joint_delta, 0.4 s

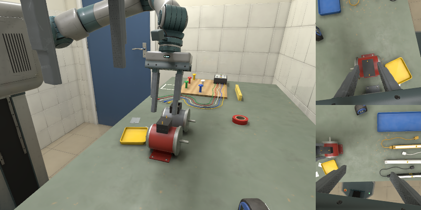R joints 113 22 -92 87 -70 97 -115, 620 -81 310, 0 0 -100, 0 -100 0, 128. L joints -63 145 55 99 118 -55 -30, 635 157 148, 5 -27 -96, -99 -17 0, 53. Torso joints 666. Camera 860 -295 363, -45 82 -37, 88 48 0

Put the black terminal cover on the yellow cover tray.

R500500500501500500500500 L479503489500483524502492
